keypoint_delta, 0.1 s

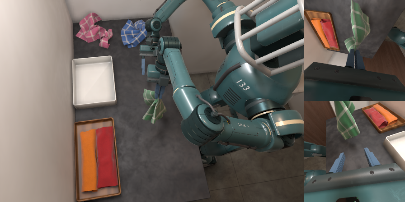R 51 923 567, -1 57 -82, -100 -3 -1, 60. L 73 804 395, -9 91 -41, 100 10 0, 5. Camera 1063, 5 91 42, 100 -6 0

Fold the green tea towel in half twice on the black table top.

R506502496485496491486495501 L500498505491496488483493492
